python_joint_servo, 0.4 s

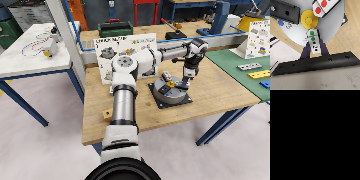R joints 5 99 92 76 -99 -90 -142, 677 -421 103, 0 -1 -100, 87 -50 0, 30. Torso joints 635. Base. Head -14 46. Camera 248 -19 577, 68 -17 -72, -24 -97 0
arm.servo_j([0.093, 1.725, 1.602, 1.333, -1.733, -1.571, -2.474])
arm.gripper.move(0.030)
torso.move(0.635)
base.move(0.000, 0.000, 0.000)
head.move(-0.243, 0.802)

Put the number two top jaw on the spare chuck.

arm.servo_j([0.091, 1.724, 1.600, 1.335, -1.733, -1.569, -2.475])
arm.gripper.move(0.044)
